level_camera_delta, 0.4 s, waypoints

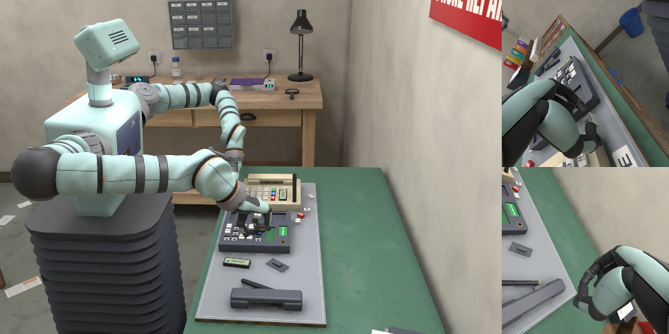R -8 541 787, 0 100 0, 94 0 33, 0, tips 14 33 90, 17 43 91, 6 37 57. L -85 694 1234, 0 100 0, -3 0 100, 8, tips 15 -24 90, 15 -52 92, 6 -37 53. Base. Camera 756, -1 43 90, 100 3 0

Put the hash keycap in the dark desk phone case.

R501501499500500500500t500501499i500498499m500500499 L493489349500510499492t500495498i501507497m500500500 B500500500
